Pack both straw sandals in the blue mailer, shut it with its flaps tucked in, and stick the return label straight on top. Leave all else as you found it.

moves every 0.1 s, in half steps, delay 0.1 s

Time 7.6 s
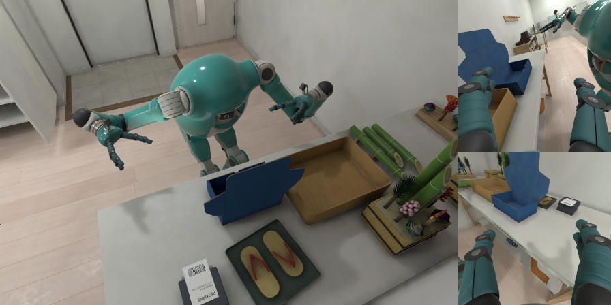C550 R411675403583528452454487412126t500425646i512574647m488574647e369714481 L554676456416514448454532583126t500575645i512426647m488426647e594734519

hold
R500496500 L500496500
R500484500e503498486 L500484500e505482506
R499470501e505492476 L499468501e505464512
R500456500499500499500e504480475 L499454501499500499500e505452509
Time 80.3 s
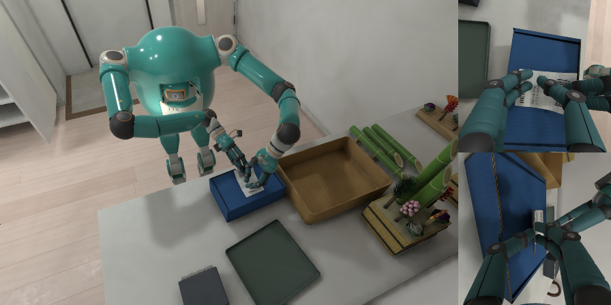C550 R511692396557549434521413455000t500493644i512506646m488505646e410647407 L515693382451585480452493587006t500512646i512489646m488489647e554658466

L500522503
L500518500
L500516500
hold
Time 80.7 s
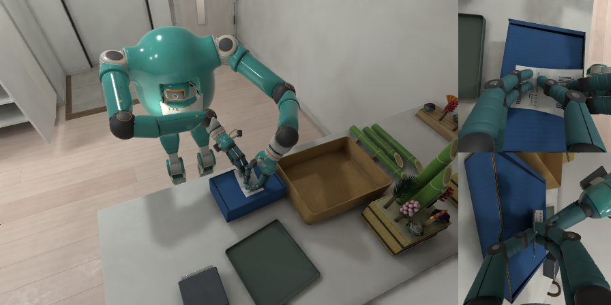C550 R510692396557549434521413455000t500493644i512506646m488505646e410647407 L515697382451585480452493587005t500512646i512489646m488490646e554660467

hold
Lm500497502
L500512503
hold
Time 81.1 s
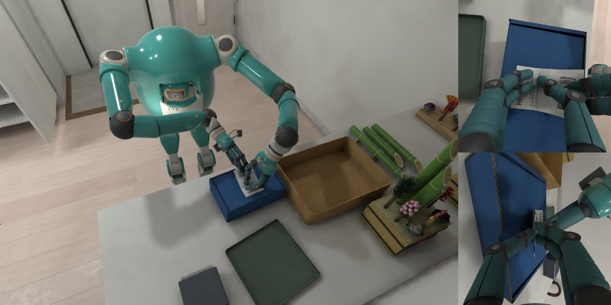C550 R510692396557549434521414455000t500493644i512506646m488505646e410647407 L515697382451585479452494587005t500512646i512489646m488491645e554660467

Lm500496503
Rt500505498i500493497m500494498
Rt500502499i500498499m500498499 L503512494m500495503
Rt500499500i500501500m500501500 L506512489
Rt500498500i500502500m500502500 L509512483m500493504
Rt500497500i500503500m500504500 L511510482m500489505
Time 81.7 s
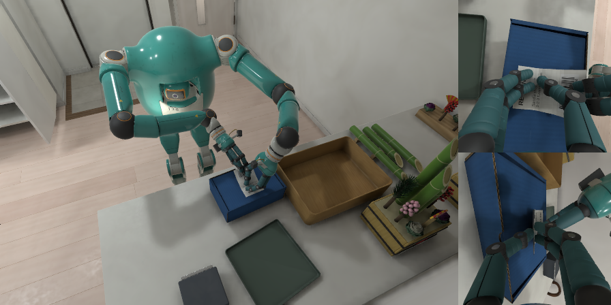C550 R510692396557549434521413455000t500492645i512507646m488506646e410647407 L515697380451585480452493587003t500512646i512489646m488496644e553660465

Rt500496500i500505500m500505500 Lm500486506
R500498500t500486500i500513500m500513500 L503508494m500484506
Rt500482500i500514500m500514500 Lm500482507
R501498499t500483500 Lm500481507
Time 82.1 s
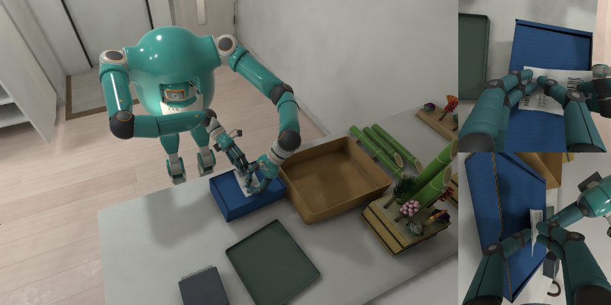C550 R510691396557549434521413455010t500485645i512512646m488512646e410647407 L516697379451585480452493587002t500512646i512489646m488497644e552659464

R500496500t500489499 Lm500479507
Lm500478507
Rt500498499 Lm500477507
R498500504501500499500t500501500 Lm500477507
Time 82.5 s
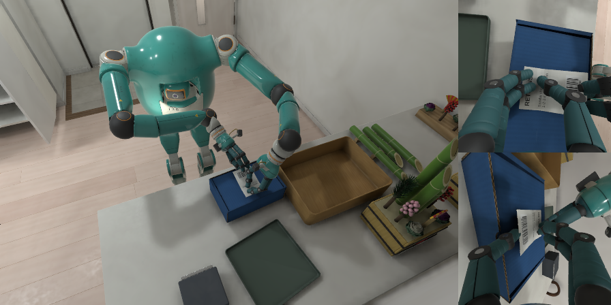C550 R511691396557548434521413455038t500468645i512523646m488523646e410646407 L516697379451585480452493587003t500512646i512489646m488494644e552659463

R498500507t500503500 Lm500476507
R497500508t500504500 Lm500476507
R495500513t500504500 Lm500476507
R494500517t500504500 Lm500476507
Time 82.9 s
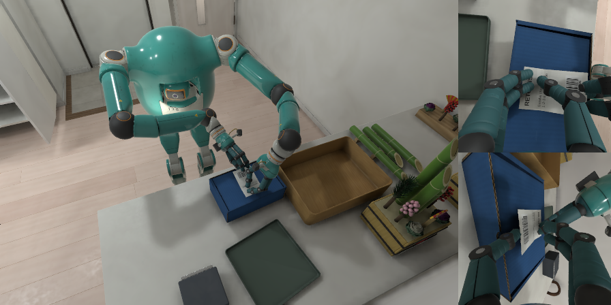C550 R510690396557548433520413455035t500471645i512523646m488523646e410647407 L516697379451585480452493587005t500512646i512489646m488492645e552659463

R492500524t500504500 Lm500475507
R489500529
R487500533t500503500 Lm500482505
R488500528e503496500 Lm500487503
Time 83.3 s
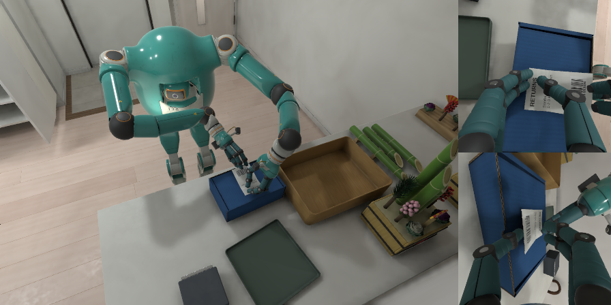C550 R508691401557548434521413455031t500475646i512523646m488523646e410648407 L516696378451585479452493587009t500512646i512489646m488483648e552659463

R494502514t500501500 L503518500m500489503
Lm500490503
R501500499 Lm500491503
Rt500499500 Lm500492503
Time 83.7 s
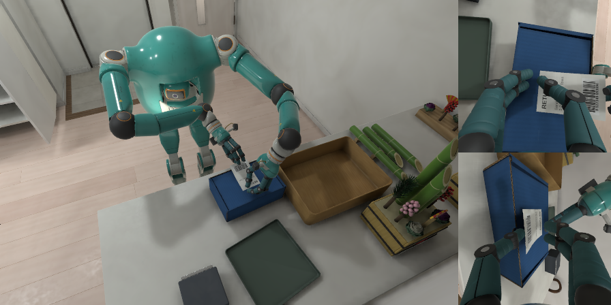C550 R507691404557548434521413455030t500476646i512523646m488523646e410647407 L516696378451585479452494588009t500512646i512489646m488484648e552659464

R501500499 Lm500493503
Lm500494502
R501502499 Lm500494502
Lm500495502
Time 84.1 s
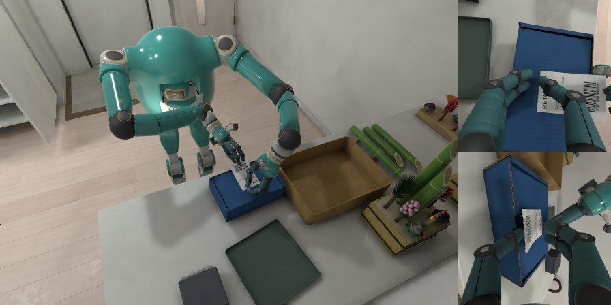C550 R507691404557548434521413454030t500475646i512523646m488523646e410647407 L516696378451585479452494588008t500512646i512489646m488484648e552659464

Lm500496502
Lm500497502
Rt500499499 Lm500498502
hold
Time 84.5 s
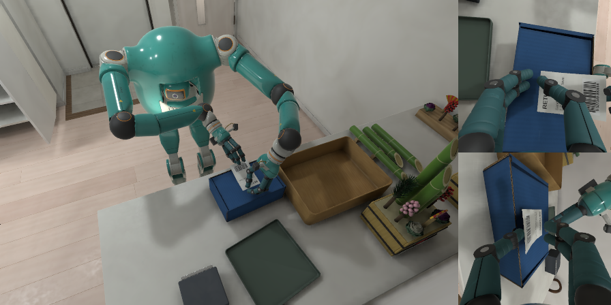C550 R507691404557548434521413454031t500475645i512523646m488523646e410647407 L516696378451584479452494588008t500512646i512489646m488485648e552659464

Rt500501500i500495500m500496500 L503508503m500499501
Rt500499500 L501494504m500499501
R501500499m500496500 L500478503503500500500m500501500
Ri500495500m500496500 L497464503m500502499
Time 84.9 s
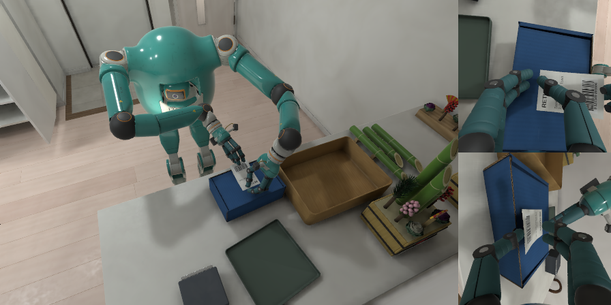C550 R507691404557548434521413454028t500474645i512519646m488519646e410647407 L516694378451585480452493587008t500512646i512489646m488485649e552658463

Rm500496500 L494462508m500504498
Ri500495500m500496500 L491468514
Rt500499500i500495500m500496500 L492476512
Ri500495500m500496500 L495490507
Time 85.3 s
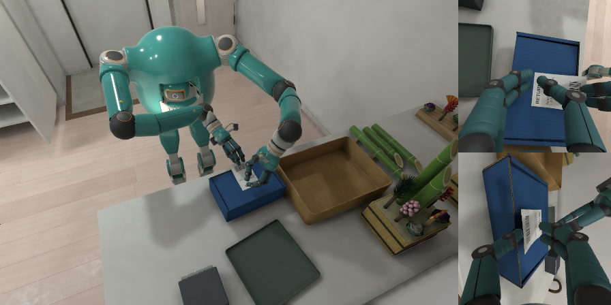C550 R507691404557548434521413455023t500473645i512513646m488515646e410647407 L515687381451585480452493587007t500512646i512489646m488488647e554655464

Ri500495500m500496500 Lm500501500
Ri500495500m500496500
R502502496i500495500m500496500
R505504490i500495500m500496500
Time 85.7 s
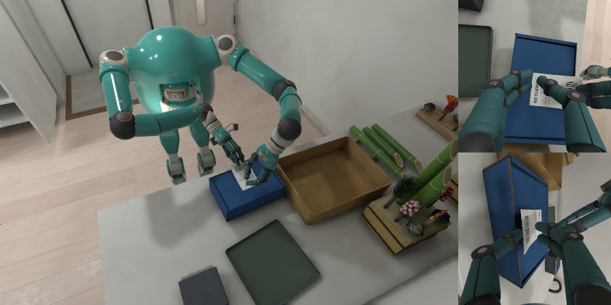C550 R507691404557548434521413454019t500473645i512508647m488510646e410647407 L515687381451585480452493588006t500512646i512489646m488489647e554655464

R508506485m500496500
R508504482m500496500
R508504482t500501500m500500499
R506504483t500504499i500497498m500498498 L500500500
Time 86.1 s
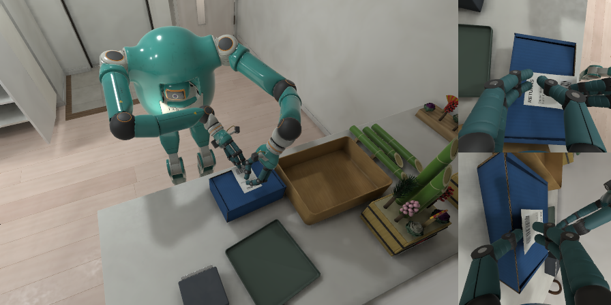C550 R509692400557548434521413454015t500473645i512504647m488506646e410648407 L515687381451585480452493588006t500512646i512489646m488489647e554655464

R505504487t500508498i500494497m500496498
R503502494t500509498i500493497m500495498
hold
Rt500506499i500495499m500495499
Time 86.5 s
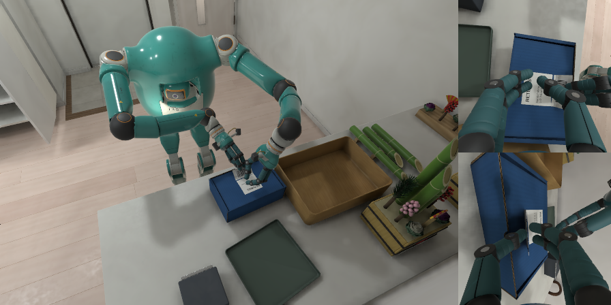C550 R509692398557548434521413454002t500481643i512498644m488502644e410648407 L515687381451585480452493588006t500512646i512489646m488489647e554655464

Rt500505499
Ri500496499m500496500
Rt500505499i500494498
Rm500497500
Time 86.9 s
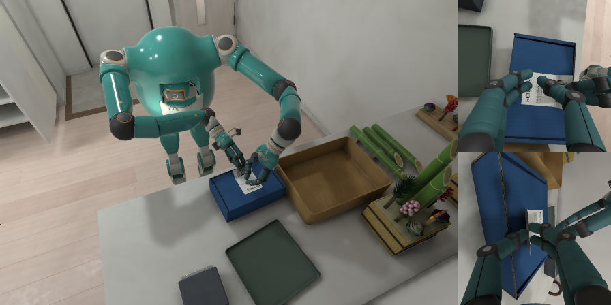C550 R509692399557548434521413454000t500482644i512498645m488498644e410648407 L514687381451585480452493588006t500512646i512489646m488489647e554655464

Rt500506498i500493497m500497499
R502502496t500507498
R503502492
R505502490
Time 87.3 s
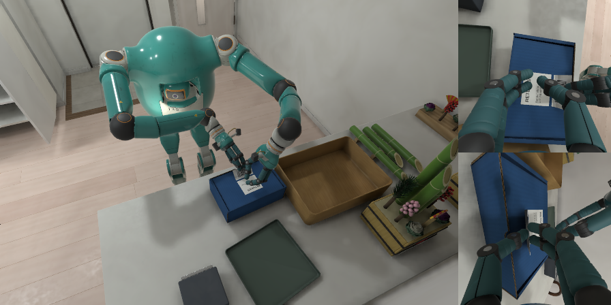C550 R510692398557548434521413454000t500483644i512497645m488497644e410648407 L515687381451585480452493588006t500512646i512489646m488489647e554655464

R505502490m500497499
hold
hold
hold
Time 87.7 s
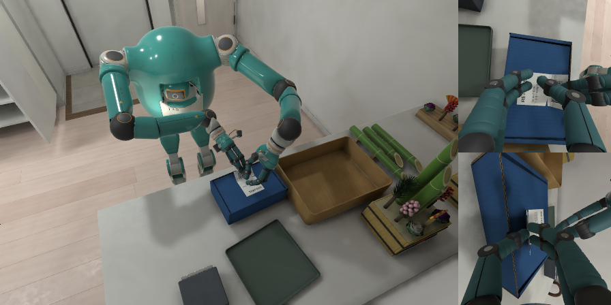C550 R510692397557548434521413454000t500483644i512497645m488497644e410648407 L515687381451585480452493588006t500512646i512489646m488489647e554655464

Rt500507498
hold
hold
hold
L500516503
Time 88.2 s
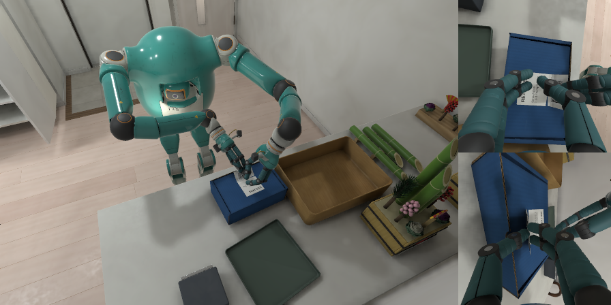C550 R510692397557548434521413454000t500483644i512497645m488497644e410648407 L515687381451585480452493588006t500512646i512489646m488489647e554655464

L501532507500498500500
L501538510e505528514
L501536510500498500500
R500500500 L500530506
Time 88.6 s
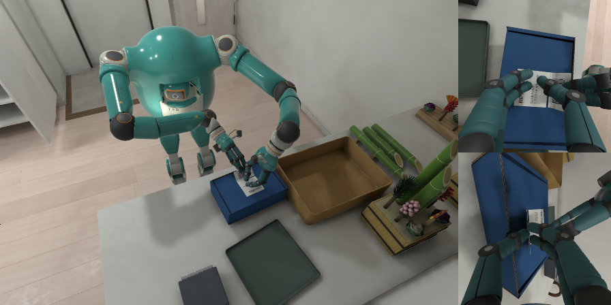C550 R510692397557549434521413454000t500483644i512497645m488497644e410648407 L515693382451585480451493587006t500512646i512489646m488489647e555660467

L501522501
L500518500
L500516500
L500514503
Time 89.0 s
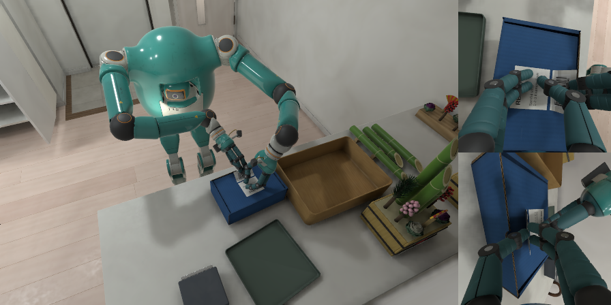C550 R510692397557548434521413454000t500483644i512497645m488497644e410648407 L515697383451585479451493587006t500512646i512489646m488490646e555661467

L500514503
Lm500498501
hold
Lm500497502
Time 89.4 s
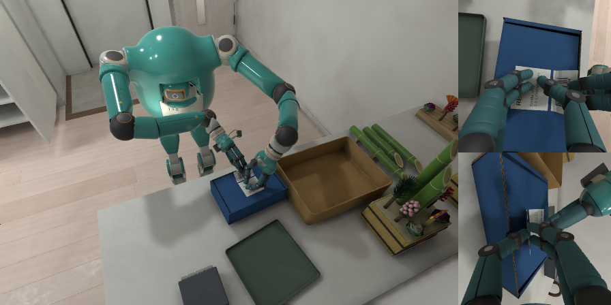C550 R510692397557548434521413454000t500483644i512497645m488497644e410648407 L515697383451585479451494587005t500512646i512489646m488490645e555661467

hold
Rt500506498i500495497m500498499
R500498500t500502499i500498499m500499500 Lm500497503
R500498503t500499500i500501500m500501500 Lm500496503
R498498504t500498500i500502500m500502500e503490500
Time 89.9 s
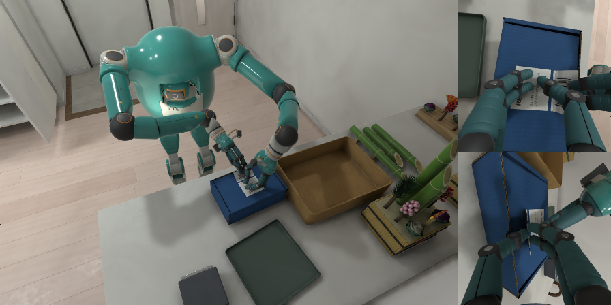C550 R510692397557548434521413454000t500482645i512497645m488497645e410648407 L515697383451585478451494587005t500512646i512489646m488491646e555661467

R498496504t500497500i500504500m500504500e503490500
R500494506t500496500i500505500m500505500 Lm500495503
R498496507t500495500i500515501m500515501
R497496508t500495500i500515502m500515502 Lm500494504
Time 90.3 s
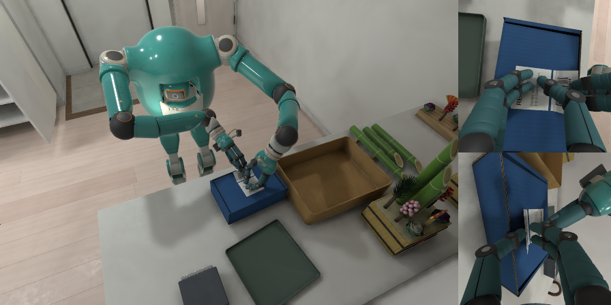C550 R510692397557548434521413455011t500476645i512504645m488504644e410647407 L515697383451585479451494587005t500512646i512489646m488492645e555661468

R497496508t500496500 Lm500493504
R497496508i500506501m500506501 Lm500491504
R495496510i500503500
R494496514 Lm500489505
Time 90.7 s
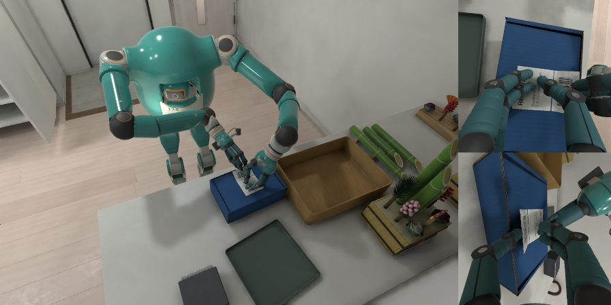C550 R509691399557548434521413455027t500471646i512515647m488515646e410647407 L515697383451585479451493587004t500512646i512489646m488494645e555661468

R492498518i500501500 Lm500487505
R491498522t500502499 Lm500485506
R491500525t500503499m500501500 Lm500483506
R489500526 Lm500481506
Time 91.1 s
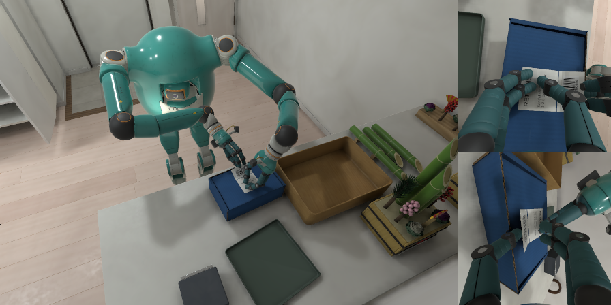C550 R507691403557548434520413455027t500472646i512516646m488516646e410648407 L514697383451585479451493587003t500512646i512489646m488496645e555661468

R489498524t500503499 Lm500480506
R494500511t500504500 Lm500480506
Rt500505500 Lm500479506
Rt500506500 Lm500479506
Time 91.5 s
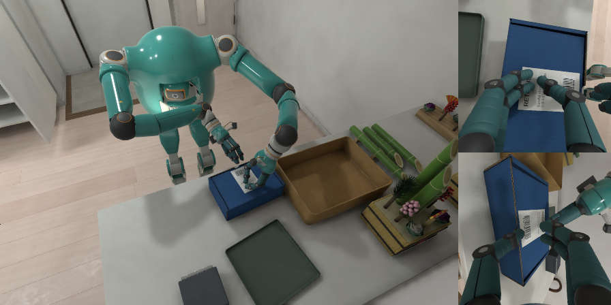C550 R506691406557548434521413455023t500476645i512516646m488517646e410648407 L514697383451585479451493587004t500512646i512489646m488494645e555661468

Rt500506500 Lm500478507
Lm500477507
hold
R502502496e503492500 Lm500476507
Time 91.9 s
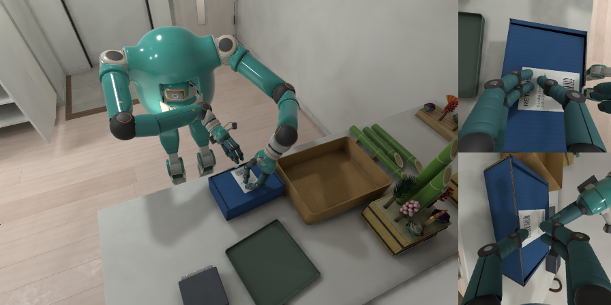C550 R506691406557548434521413455017t500482645i512516646m488517646e410648407 L514697383451585479451493587004t500512646i512489646m488492645e555661468

hold
R502502496 Lm500475506
Lm500475506
Lm500475506
Lm500476506
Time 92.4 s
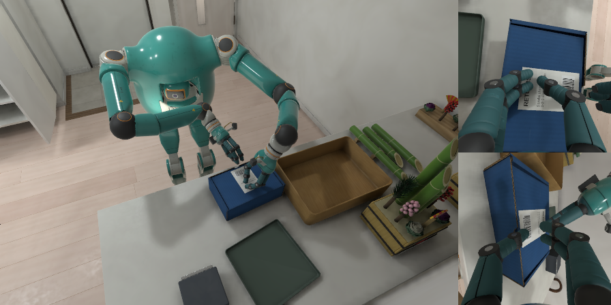C550 R506691406557548434521413455017t500482645i512516646m488517646e410647407 L514697383451585479451493587006t500512646i512489646m488490646e555661468

R494498484504500507500t500494500i500507500m500506500 Lm500476506
R476492459509498519500
R461486440513496526500 Lm500476506
R457488436516496526500
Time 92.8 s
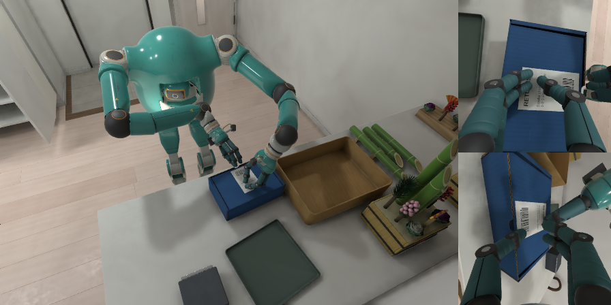C550 R501690399552558438531419450028t500477645i512522646m488522646e404642405 L514697383451585479451493587006t500512646i512489646m488489646e555661468

R464490438516496526500e459450491 Lm500476506
R473494441513496523500e473456495
R488500446509498516500
R502516452
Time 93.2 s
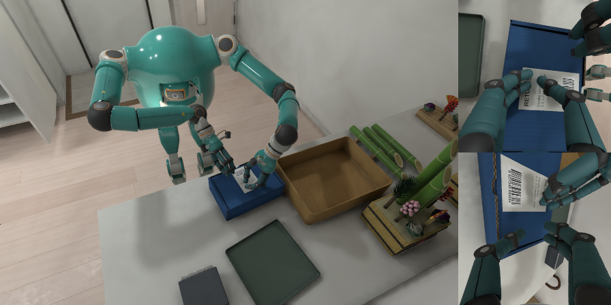C550 R495689387544571445544430444029t500476645i512523646m488523646e398634403 L514696383451585479451493587007t500512646i512489646m488487647e555661468

R511518465
R506522483 Lm500479505
R503518494
R501518499
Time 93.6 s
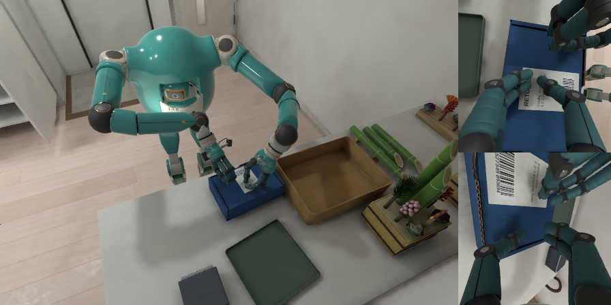C550 R496692383543572445544430444029t500476645i512523646m488523646e399637403 L514696383451585479451493587007t500512646i512489646m488487647e555661468

R501516499 Lm500480505
hold
Rt500498501
Rt500497501 Lm500481505
hold
R502506496t500496502 L497518511m500482505
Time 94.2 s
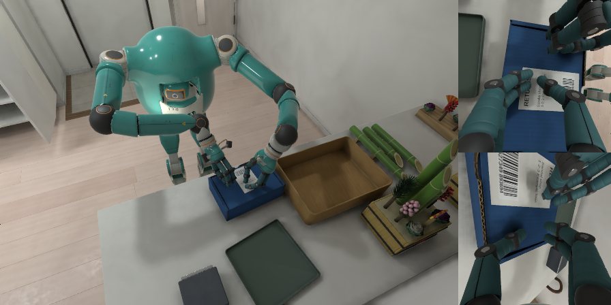C550 R496694383543571445544430444027t500478644i512523646m488523646e399638403 L514696383451585479451493587007t500512646i512489646m488487647e555661468

R502510496t500495502 L485518533
L475520553m500485504
Rt500494502 L469524561m500494502
Rt500493502 L468528565507500502500m500507500
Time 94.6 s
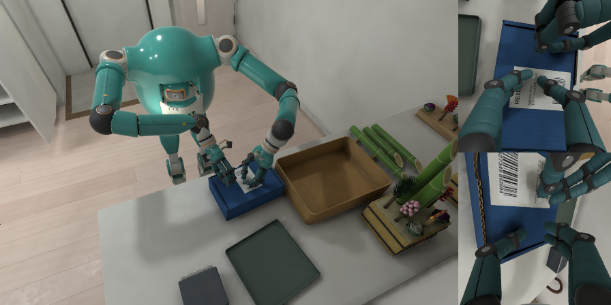C550 R496694383543571445544430444026t500479644i512523646m488523646e399638403 L511695390452585476451496587019t500512646i512489646m488463652e560662475

Rt500492502 L468528565m500521499
Rt500491503 L464528555m500529497
L458526537m500534495
Rt500490503 L463526510511500503500m500535493
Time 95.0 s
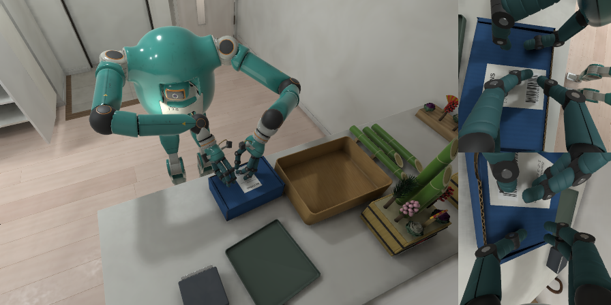C550 R496694383543572445544430444027t500479645i512523646m488523646e399638403 L504696401453585475450498587018t500512646i512489646m488466651e563664481

Rt500490503 L480522481m500530492
Rt500489503 L497516456m500518494
L516508444
R500512497t500489502 L526502440m500499501
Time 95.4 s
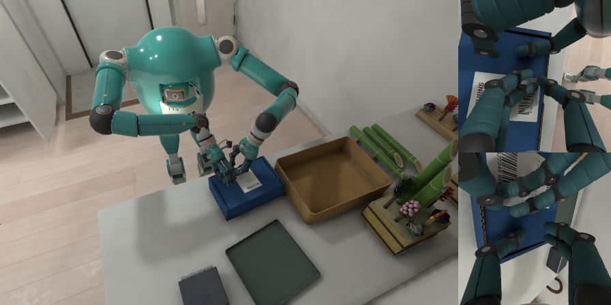C550 R496693383543571445544430444027t500478645i512523646m488523646e399638403 L502699396452585479450493586000t500513646i512489646m488503641e559665474

Rt500488502 L531500442m500494503
L533500445m500492503
R499512499501500501500 L534502452m500489504
Rt500488503 L541502473m500488504
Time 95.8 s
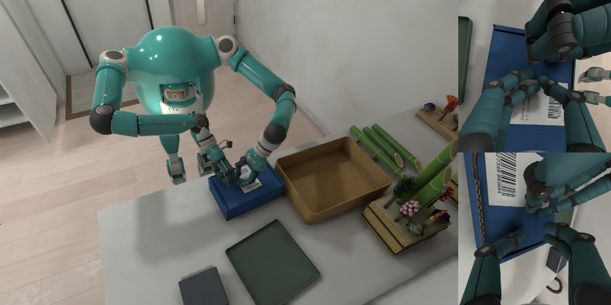C550 R496693383543571445544430444028t500477645i512523646m488523646e399638403 L508698384451585479450493586000t500513646i512489646m488501642e554662466

L551504502m500487505
Rt500487503 L550506525m500486505
L537508540m500487505
R499514499 L512510549m500488505
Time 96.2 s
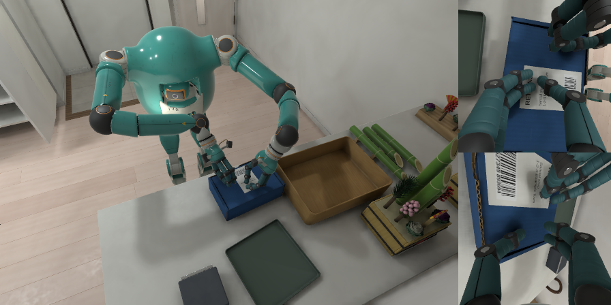C550 R496693383544571445544430444029t500477645i512523646m488523646e399638403 L517697385451585479450493586005t500513646i512489646m488493644e558661471

L491514555m500490504
L476516560
L469520564m500499501
Rt500487502 L468520565m500504501
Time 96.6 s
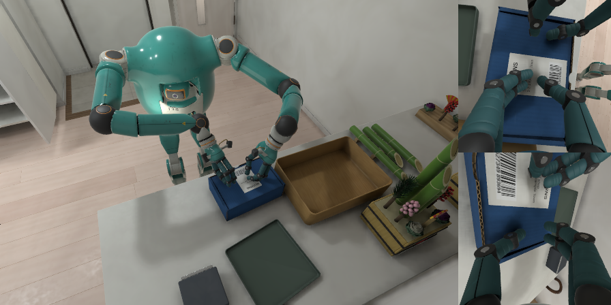C550 R496693383543571445544430444029t500477645i512523646m488523646e399638403 L516696394452585477450495586011t500513646i512489646m488480648e563662478

L468520565m500506500
L472520553m500508500
L485520531m500510499
Rt500487503 Lm500510499
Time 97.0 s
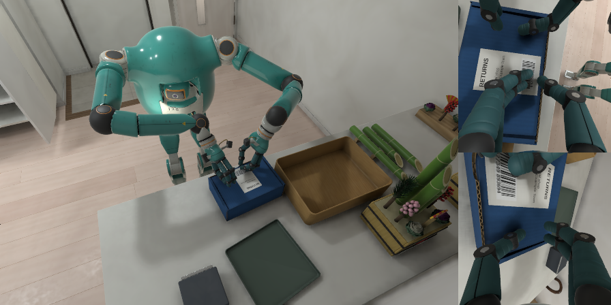C550 R496693383543572445544430444029t500477645i512523646m488523646e399638403 L510697406453585477450496586010t500513646i512489646m488482648e567663487

Lm500509498
Lm500507498
R499500499t500481502i500505500m500505500 L497504506t500508500i500491500m500497499
R497474500t500480502e499476501 L498478504t500516499i500483500m500483500
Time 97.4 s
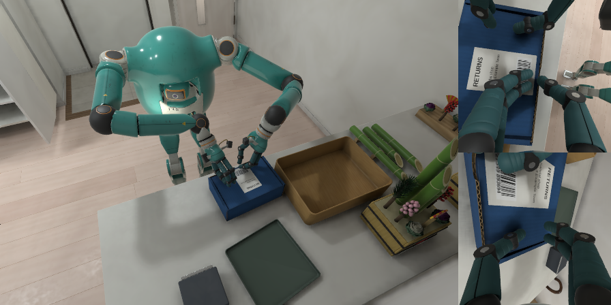C550 R496693383543572445544430444029t500476645i512523646m488523646e399637403 L509698407452585478450494586006t500513646i512489646m488491646e567663487

R487450515t500481502 L508452506501500501500m500479500
R473436539t500491500m500502500 L525434509t500509500m500486500
R459434559t500508499 L539434516
R456432568t500512499e472450502 L550430516m500499500
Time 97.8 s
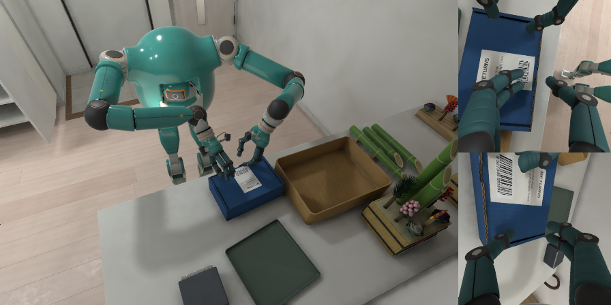C550 R492682388543572445544430444052t500458647i512528647m488527646e394629403 L513687409452585479450493586038t500528645i512473646m488472646e569656488

R463450554t500511499 L555430518
R481476526 L556428519
L545446516
L522474507
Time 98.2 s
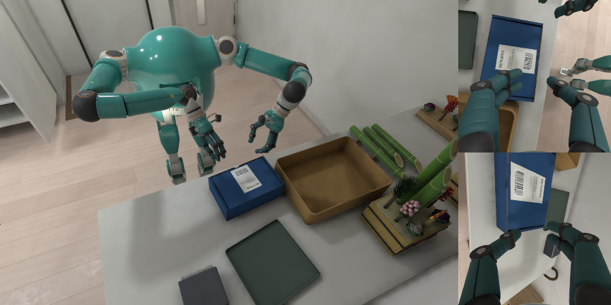C550 R486674397543572445544430444040t500470646i512528647m488528646e391624404 L525672412452585478450493586040t500529646i512472646m488472646e572649492

hold
hold
hold
hold
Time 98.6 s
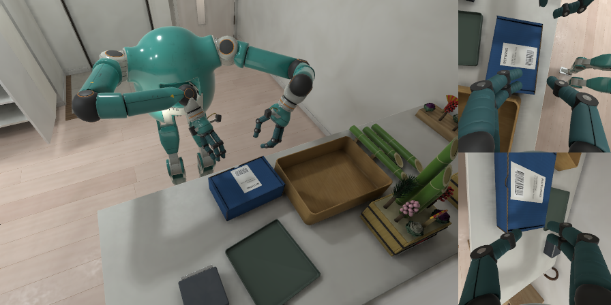C550 R486674397543572445545430444040t500470646i512528647m488528646e392624404 L526670413452585479450493586040t500529646i512472646m488472646e572648492

R501500501
R500500503 L500504500
hold
hold
L499502499
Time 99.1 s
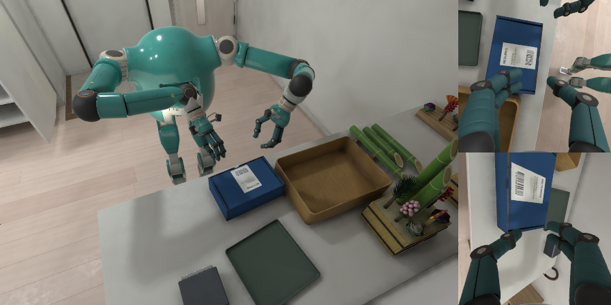C550 R486673398543572445545430444040t500470646i512528647m488528646e392624404 L526670413452585479450493586040t500529646i512472646m488472646e572648492

hold
hold
hold
hold
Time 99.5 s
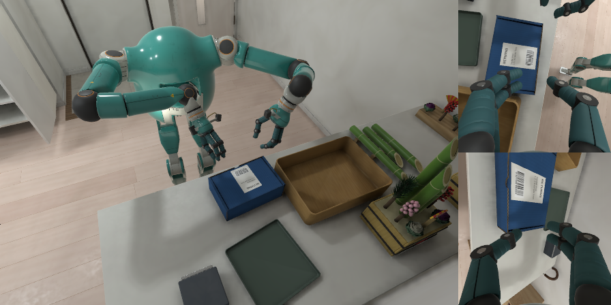C550 R486674398543572445545430444040t500470646i512528647m488528646e392624404 L526670413452585479450493586040t500529646i512472646m488472646e572648492

hold
hold
hold
hold
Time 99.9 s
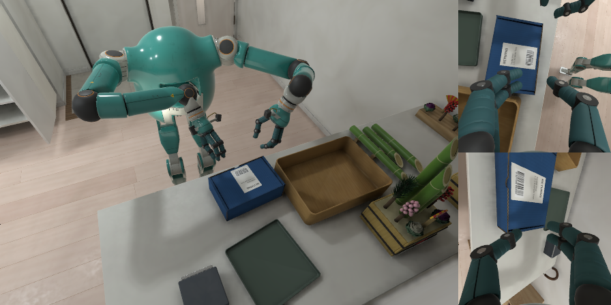C550 R486674398543572445545431444040t500470646i512528647m488528646e392624404 L526670413452585479450493586040t500529646i512472646m488472646e572648492

hold
hold
hold
hold
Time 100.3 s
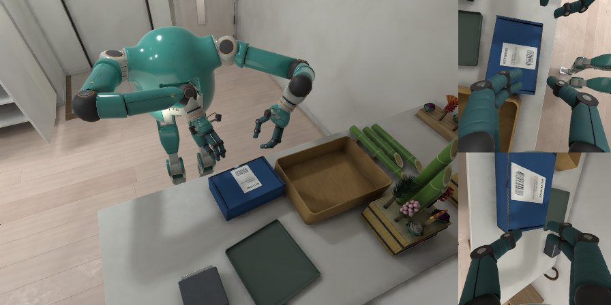C550 R486674398543572445545431444040t500470646i512528647m488528646e392624404 L526670413452585479450493586040t500529646i512472646m488472646e572648492

done
